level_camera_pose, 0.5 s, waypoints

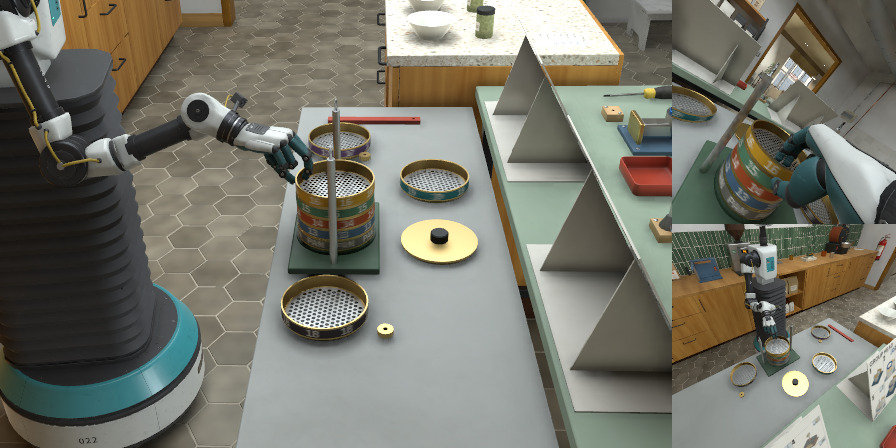R -91 737 1345, 48 86 -15, 81 -51 -31, 22, tips 15 28 124, 24 65 125, 6 65 125, -10 41 63, -22 40 57. Base. Camera 878, -1 54 84, 100 2 0
R477684586548586485581449469022t500500500i500500500m500500500r500500500l500500500 B500500500

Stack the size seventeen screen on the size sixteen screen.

R479679601552585498585448491022m500501500r500500503l501500502
